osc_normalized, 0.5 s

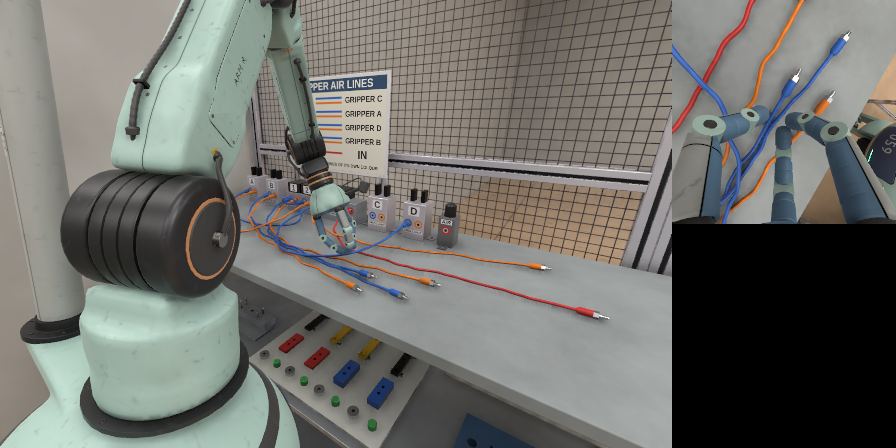R 394 75 64, 0 -44 -90, -100 -9 4, 15, tips 0 -26 147, 8 5 147, -9 5 147. Base. Camera -149 -323 366, 74 58 -34, 61 -79 -2

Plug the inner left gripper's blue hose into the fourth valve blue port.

[-0.039, -0.024, -0.024, 0.021, 0.003, -0.075, 0.79, 0.000, 0.000, 0.000, 0.000, 0.000, 0.000, 0.000, 0.000, 0.000, 0.000, 0.000, 0.000]
